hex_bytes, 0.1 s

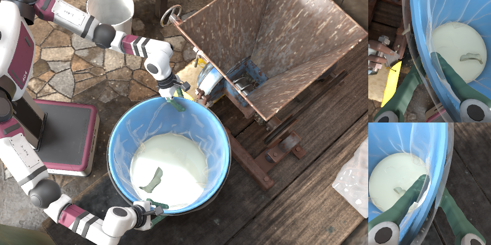R 41 1226 125, 67 71 22, 5 25 -97, 4. L 101 1224 503, 47 78 -42, -37 -26 -89, 5. Camera 2141, 8 94 34, 100 -9 0

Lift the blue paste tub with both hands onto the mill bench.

7E98338487F77F3802FF07ED7F48587FF7EA7F9FFF
